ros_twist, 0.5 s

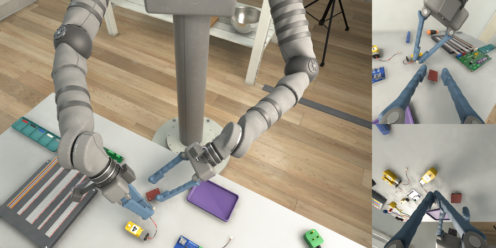R 735 -48 45, 17 48 -86, -80 -44 -40, 0. L 665 -29 41, 45 -79 -41, -87 -50 0, 42. Camera 957 89 724, -61 -8 -79, -11 99 -1

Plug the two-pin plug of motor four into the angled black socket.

right_twist: {linear: {x: 0.000, y: 0.000, z: 0.000}, angular: {x: 0.00, y: 0.00, z: 0.00}}
right_gripper: {position: 0.000}
left_twist: {linear: {x: 0.004, y: -0.009, z: -0.019}, angular: {x: 0.00, y: -0.01, z: 0.00}}
left_gripper: {position: 0.038}
